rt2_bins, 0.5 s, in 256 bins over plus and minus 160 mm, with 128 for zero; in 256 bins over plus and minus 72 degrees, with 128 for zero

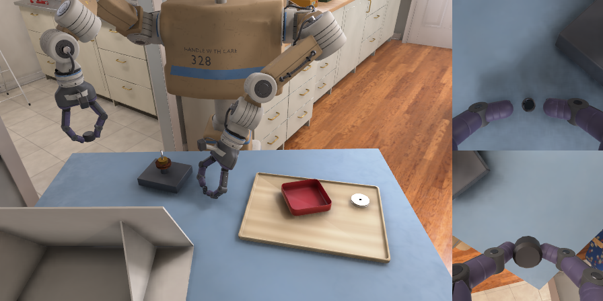R 491 -294 151, 0 0 -100, 66 -75 0, 22, tips 0 -20 145, 0 19 146. L 525 9 8, 32 -46 -83, -82 -57 0, 27, tips 0 23 130, 0 -21 130. Base. Camera 1201 187 609, -81 -14 -56, -13 99 -5

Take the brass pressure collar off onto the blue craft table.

0 128 128 128 128 128 128 240 128 128 128 128 128 128 120 109 200 128 128 128 201 128 128 128 128 128 128 128 128 128
